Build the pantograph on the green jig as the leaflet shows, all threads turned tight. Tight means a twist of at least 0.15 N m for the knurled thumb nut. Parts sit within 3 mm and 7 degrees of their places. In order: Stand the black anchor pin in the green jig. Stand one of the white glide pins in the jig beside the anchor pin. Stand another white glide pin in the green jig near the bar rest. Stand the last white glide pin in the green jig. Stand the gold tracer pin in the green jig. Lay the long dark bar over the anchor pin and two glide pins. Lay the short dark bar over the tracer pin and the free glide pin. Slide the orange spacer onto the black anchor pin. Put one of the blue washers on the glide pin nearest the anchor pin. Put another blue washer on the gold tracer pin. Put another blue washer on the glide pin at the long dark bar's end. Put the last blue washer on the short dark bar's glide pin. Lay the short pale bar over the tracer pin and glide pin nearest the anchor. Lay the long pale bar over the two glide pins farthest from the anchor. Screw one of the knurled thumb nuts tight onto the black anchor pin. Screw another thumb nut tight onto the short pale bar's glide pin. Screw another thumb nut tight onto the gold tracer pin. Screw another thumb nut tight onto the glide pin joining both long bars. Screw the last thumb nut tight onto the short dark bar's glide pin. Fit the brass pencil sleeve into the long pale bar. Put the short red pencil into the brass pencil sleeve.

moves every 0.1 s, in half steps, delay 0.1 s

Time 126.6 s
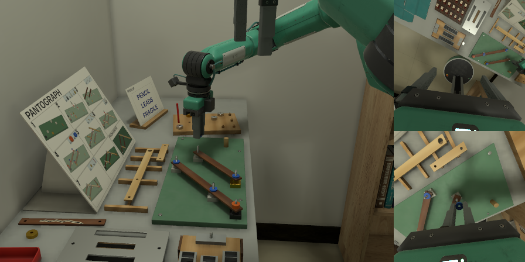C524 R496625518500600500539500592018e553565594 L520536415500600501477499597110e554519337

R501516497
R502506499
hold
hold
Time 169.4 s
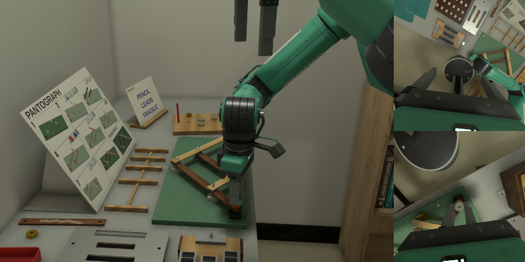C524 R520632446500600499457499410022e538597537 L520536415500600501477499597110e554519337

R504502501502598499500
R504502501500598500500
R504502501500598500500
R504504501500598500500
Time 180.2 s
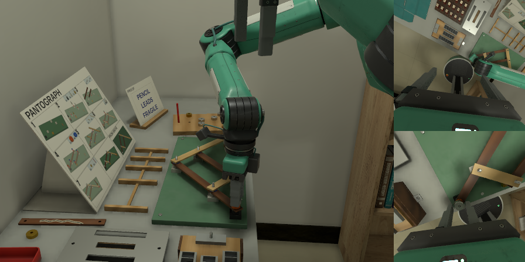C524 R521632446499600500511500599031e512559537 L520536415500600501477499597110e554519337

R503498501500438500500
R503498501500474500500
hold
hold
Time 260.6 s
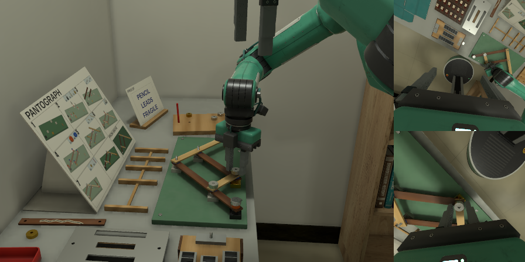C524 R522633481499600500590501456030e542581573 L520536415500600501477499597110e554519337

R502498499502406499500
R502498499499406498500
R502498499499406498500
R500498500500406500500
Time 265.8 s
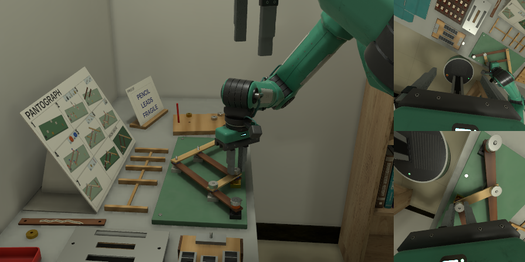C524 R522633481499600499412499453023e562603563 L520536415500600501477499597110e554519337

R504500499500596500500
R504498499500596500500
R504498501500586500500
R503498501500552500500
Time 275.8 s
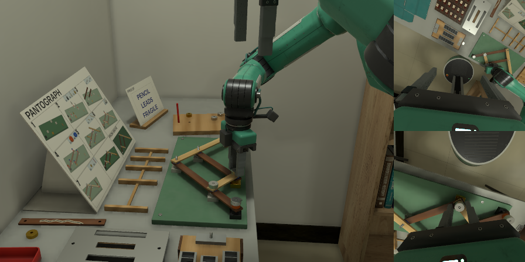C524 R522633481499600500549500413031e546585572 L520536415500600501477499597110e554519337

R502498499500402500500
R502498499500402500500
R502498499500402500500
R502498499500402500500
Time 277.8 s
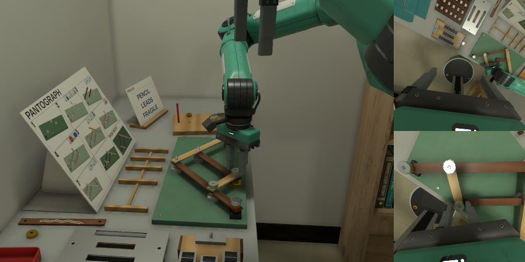C524 R522632481500600500427500568031e527558573 L520536415500600501477499597110e554519337

hold
R502500499500500500485
R502498499500524500500
R502498499500564500500
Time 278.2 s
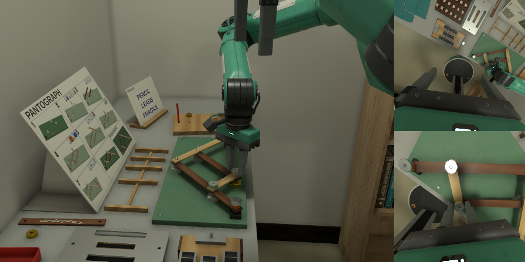C524 R522632481500600500430500572023e527558573 L520536415500600501477499597110e554519337

R502498499500590500500
R502498499500598500500
R502498499501598502493
R502498499501598502500
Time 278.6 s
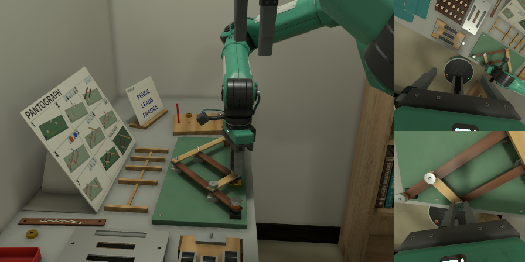C524 R522632481500600500482500598022e529562573 L520536415500600501477499597110e554519337

R502500499498598501500
R502500499498598501500
R502498499498600501500
R502498499500600500500
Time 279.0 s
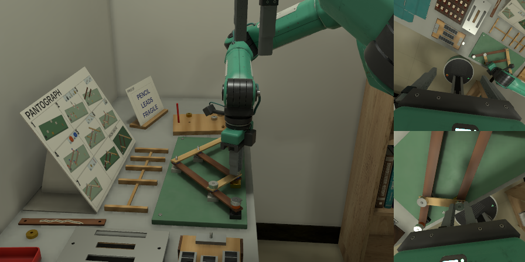C524 R522632481499600500551500586022e533567574 L520536415500600501477499597110e554519337

R502500499500598500500
R502500499501598502500
R502500499501598502500
R502500499498598501500
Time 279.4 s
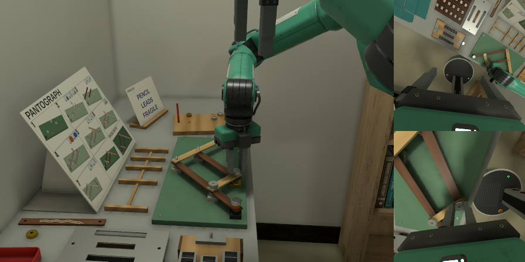C524 R522632481500600500597500523022e537574573 L520536415500600501477499597110e554519337

R502500499498598501500
R502500499501598502500
R502500499501600502500
R502500499501600502500
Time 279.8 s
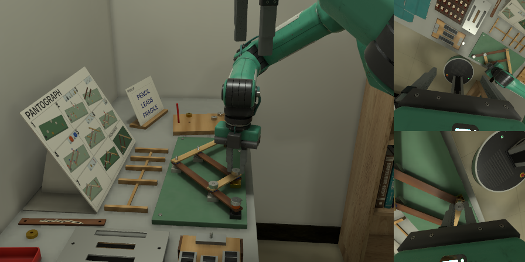C524 R522632481500600500592500462022e540579573 L520536415500600501477499597110e554519337

R503500501500598500500
R503500501498598501500
R503500501501598502500
R502500499501598502500
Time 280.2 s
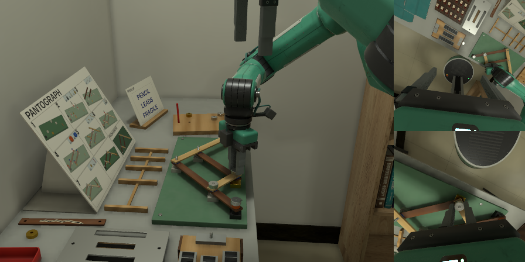C524 R522632481500600499545499411022e546585572 L520536415500600501477499597110e554519337

R502500499500600500500
R503500501500598500500
R503500501500598500500
R504500501500598500500
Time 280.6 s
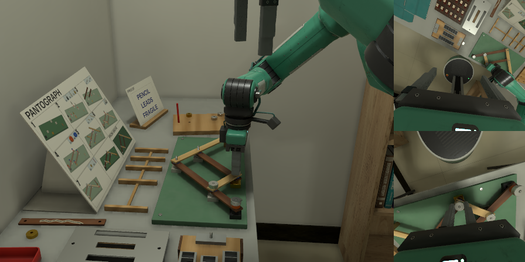C524 R522632481499600499467499406022e553594569 L520536415500600501477499597110e554519337

R504500499500598500500
R504500499501598502500
R504500499500600500500
R504500499500598500500
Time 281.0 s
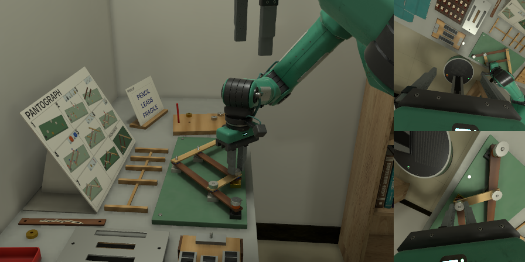C524 R522632481499600500418499443022e559600565 L520536415500600501477499597110e554519337

R502502499500598500500
R502502499500598500500
R504502499500598500500
R504502501500572500500
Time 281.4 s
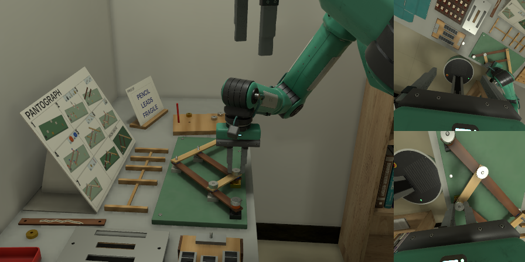C524 R522632481499600500402499520022e570610555 L520536415500600501477499597110e554519337

R504502501500534500500
hold
hold
R502502499500490500510
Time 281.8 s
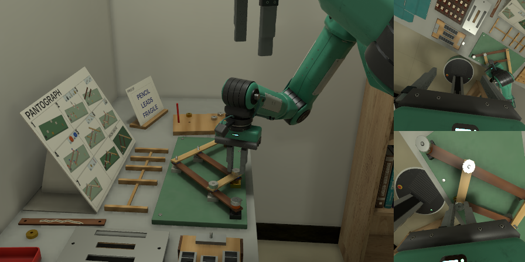C524 R522632481499600500406499535022e572612553 L520536415500600501477499597110e554519337

R502500499502456499508
R502500499501422497500
R500498500499406498500
R500498500499404498500
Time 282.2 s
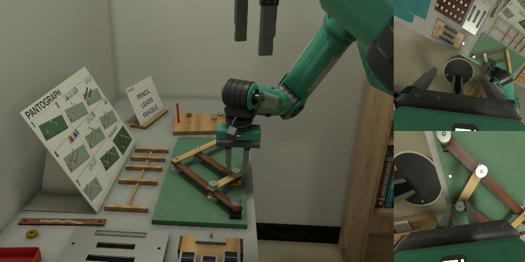C524 R522633481500600500401500490030e566607559 L520536415500600501477499597110e554519337

R503496501500404500500
R503498501500404500500
R502498499500406500500
R500498500500406500500
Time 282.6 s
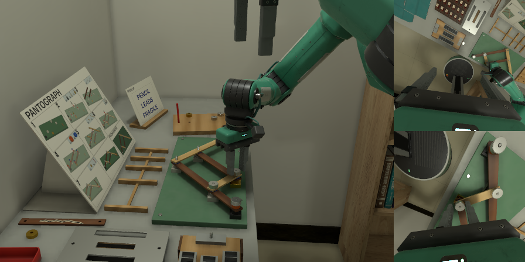C524 R522633481499600500424500435030e559600565 L520536415500600501477499597110e554519337

R502498499499404498500
R502498499499404498500
R502498499500406500500
R502498499500406500500
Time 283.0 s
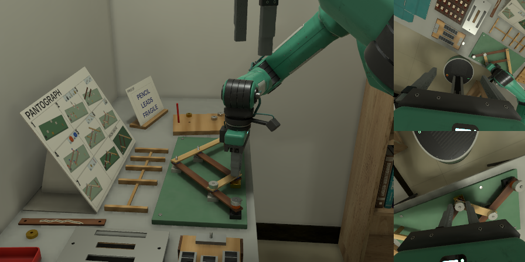C524 R522633481499600500484500401030e551592569 L520536415500600501477499597110e554519337

R502498499500404500500
R500498500500404500500
R502498499500404500500
R502496499500404500500
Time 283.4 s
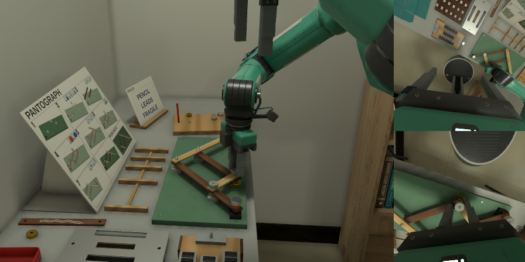C524 R522633481499600500550501414030e545585572 L520536415500600501477499597110e554519337

R502496499501404497500
R502498499501404497500
R502500499500404500500
R502498499500404500500
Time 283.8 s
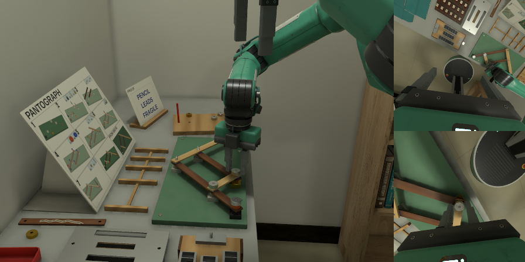C524 R522633481500600500594500466030e540579573 L520536415500600501477499597110e554519337

R502498499500404500500
R502498499500406500500
R503498501500406500500
R502498499500404500500
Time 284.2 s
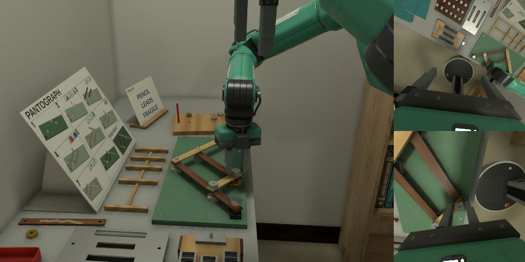C524 R522633481499600500594501534030e537573574 L520536415500600501477499597110e554519337

R502498499500402500500
R502498499502404499500
R502498499502404499500
R502498499500404500500
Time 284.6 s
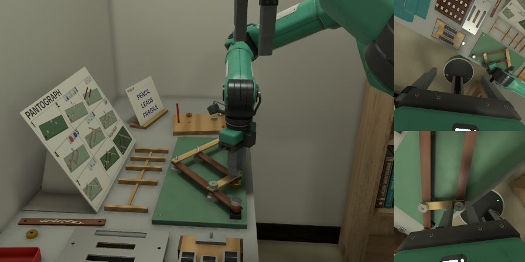C524 R522633481499600500542500591030e532567574 L520536415500600501477499597110e554519337

R500498500500404500500
R502496499502404499500
R502498499502404499500
R502498499500404500500
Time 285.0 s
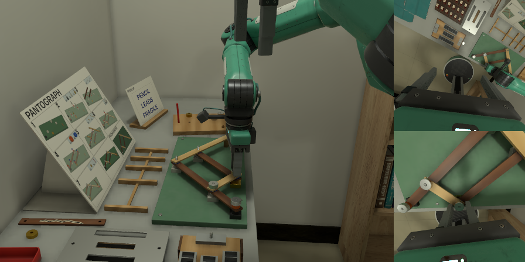C524 R522633481499600500483500599030e530563573 L520536415500600501477499597110e554519337

R502498499500406500500
R502498499500426500500
R502498499500462500500
hold
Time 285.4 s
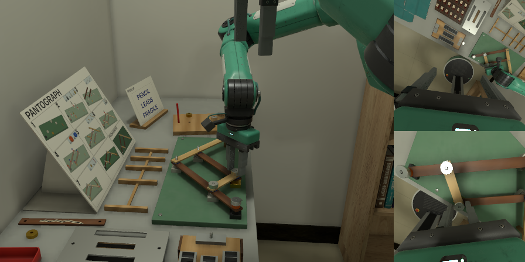C524 R522633481499600499431500573030e527559573 L520536415500600501477499597110e554519337

hold
R502498499500506500486
R502498499500538500500
R502498499500574500500
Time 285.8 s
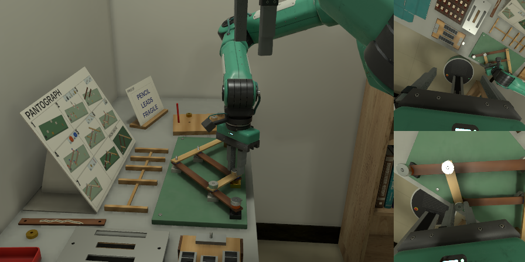C524 R522633481499600500433500574022e527558573 L520536415500600501477499597110e554519337

R502498499500594500500
R502498499500596500493
R502500499500596500504
R502500499500596500500
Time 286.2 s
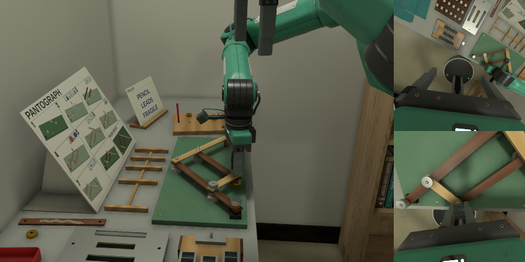C524 R522633481500600500501500600022e530564573 L520536415500600501477499597110e554519337

R502498499498596501500
R502498499498596501500
R502498499498596501500
R502500499501596502500
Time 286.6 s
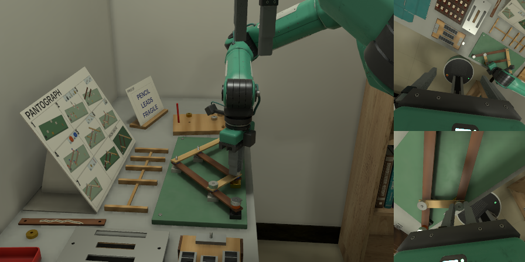C524 R522633481500600500559500581022e533568574 L520536415500600501477499597110e554519337

R502500499501596502500
R502498499500596500500
R502498499498596501500
R502498499499596503500
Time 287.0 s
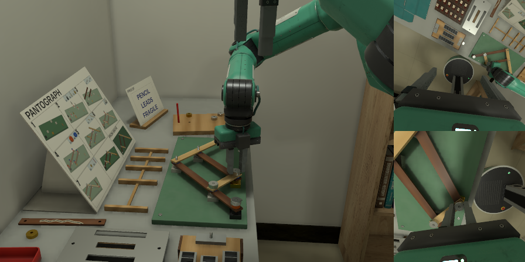C524 R522633481500600500597500525022e537573574 L520536415500600501477499597110e554519337

R502498499501596502500
R502500499500596500500
R502500499500596500500
R502498499501596502500
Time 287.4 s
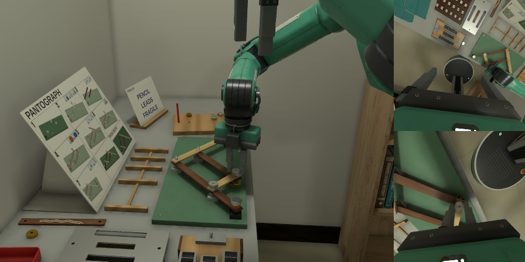C524 R522633481500600500586500449022e542580573 L520536415500600501477499597110e554519337

R503498501501594502500
R503498501499596503500
R503500501500596500500
R503500501500596500500
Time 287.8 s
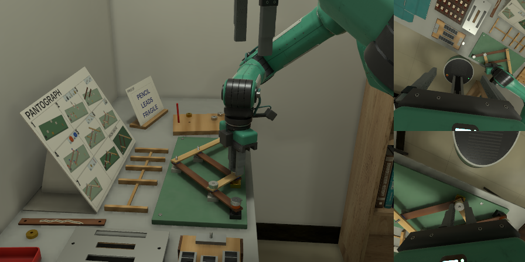C524 R522633481499600500542500409022e546585572 L520536415500600501477499597110e554519337

R503498501500596500500
R503498501501596502500
R503498501501596502500
R503500501500596500500
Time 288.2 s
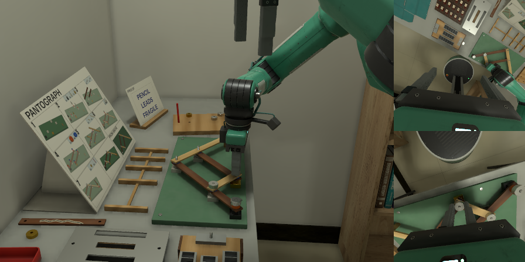C524 R522633481499600500475500403023e551592569 L520536415500600501477499597110e554519337

R502498499500470500500
hold
R501498502500460500490
hold
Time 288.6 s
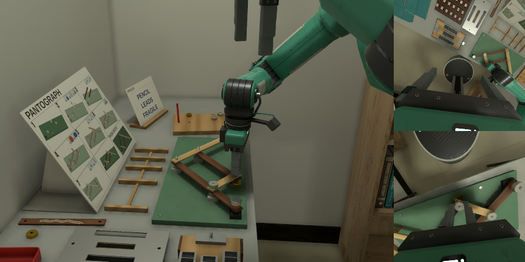C524 R522633481499600500479499402023e551592569 L520536415500600501477499597110e554519337

hold
R503498501500516500500
R503498501500552500500
R503498501500566500500
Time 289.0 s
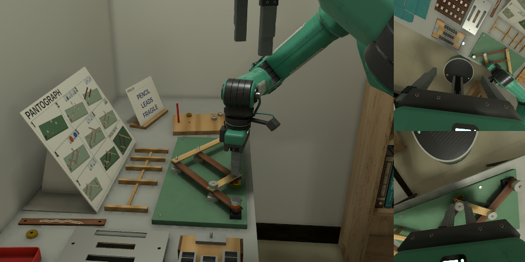C524 R522633481500600499464499407023e553594569 L520536415500600501477499597110e554519337

R503498501501542502500
hold
hold
R503498501502506499500
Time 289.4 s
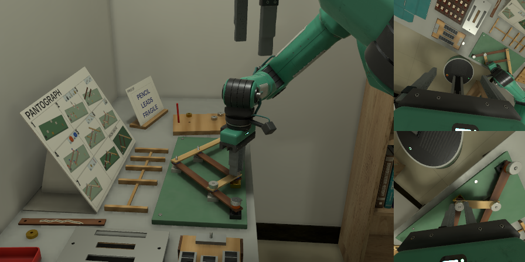C524 R522632481499600499448499415022e555596568 L520536415500600501477499597110e554519337

R503498501500536500500
R503500501500566500500
R503500501500556500500
R503500501500526500500
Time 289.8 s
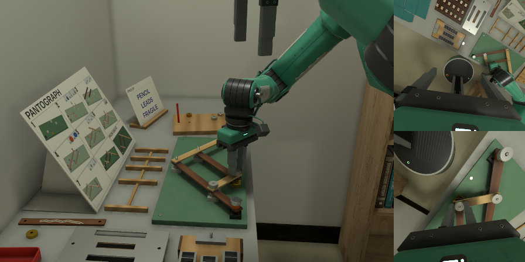C524 R522632481499600499425499434023e557598566 L520536415500600501477499597110e554519337

hold
hold
R503500501502502499512
hold
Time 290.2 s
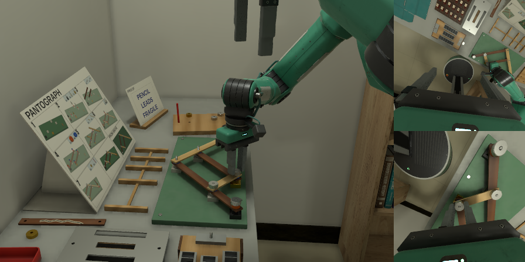C524 R522632481499600499422499438023e559600565 L520536415500600501477499597110e554519337

R503498501500500500500
hold
hold
hold
R501490504500498500500
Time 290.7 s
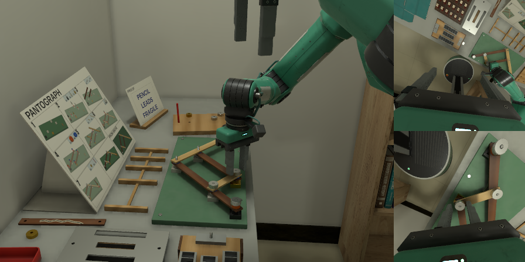C524 R522632481499600500421499438035e559600565 L520536415500600501477499597110e554519337

R500476513500496500500
R498468537500490500500
R493472574500480500500
R492480602500470500500
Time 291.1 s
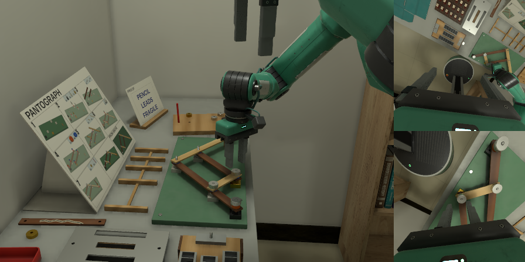C524 R522628487499600500425499434035e558597568 L520536415500600501477499597110e554519337

R490488613500468500500
R490492613500468500500
R490494615502466499500
R492494613502466499500
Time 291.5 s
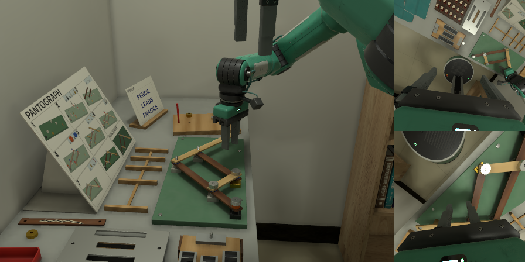C524 R519626510499600499442499418035e564582590 L520536415500600501477499597110e554519337

R490494613500468500500
R490494613500468500500
R490494613503466501500
R490492613503466501500
